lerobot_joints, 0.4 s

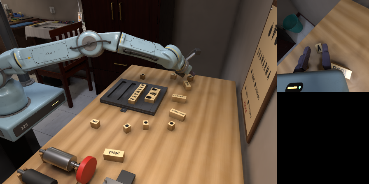R joints -34 73 -23 36 59 41 108, 793 448 51, 50 62 -61, 78 -63 0, 34. Torso joints 449. Base. Camera 843 -388 449, -32 78 -54, 93 37 -1
{"j1.pos": -33.6, "j2.pos": 73.0, "j3.pos": -23.3, "j4.pos": 36.1, "j5.pos": 59.1, "j6.pos": 40.7, "j7.pos": 108.0, "grip.pos": 47, "t1.pos": 448.5, "forward.pos": 0.0, "left.pos": 0.0, "turn_left.pos": 0.0}

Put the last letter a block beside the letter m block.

{"j1.pos": -33.2, "j2.pos": 74.7, "j3.pos": -21.7, "j4.pos": 36.3, "j5.pos": 60.5, "j6.pos": 38.7, "j7.pos": 106.2, "grip.pos": 47, "t1.pos": 448.5, "forward.pos": -0.1, "left.pos": 0.0, "turn_left.pos": 0.0}
